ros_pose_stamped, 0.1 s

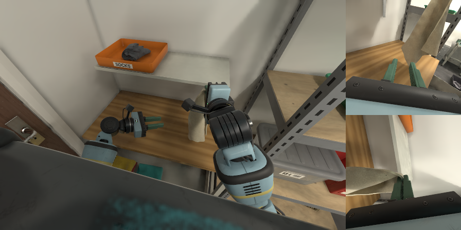R 485 4 1158, 94 26 -22, 21 7 97, 3. L 469 187 951, 55 -80 -23, -83 -56 -1, 30. Base. Head 15 47. Camera 86 21 1443, 66 18 -73, 26 -97 0
right_pose: {position: {x: 0.4854, y: 0.0045, z: 1.1577}, orientation: {x: 0.471, y: 0.624, z: 0.494, w: 0.380}}
right_gripper: {position: 0.0030}
left_pose: {position: {x: 0.4687, y: 0.1866, z: 0.9515}, orientation: {x: 0.693, y: -0.369, z: 0.549, w: 0.285}}
left_gripper: {position: 0.0304}
base: {forward: 0.0000, left: 0.0000, turn_left: 0.000}
head: {pan: 0.261, tilt: 0.822}

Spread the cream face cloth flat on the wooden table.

right_pose: {position: {x: 0.4854, y: 0.0045, z: 1.1578}, orientation: {x: 0.471, y: 0.624, z: 0.495, w: 0.380}}
right_gripper: {position: 0.0037}
base: {forward: -0.0001, left: 0.0000, turn_left: 0.000}
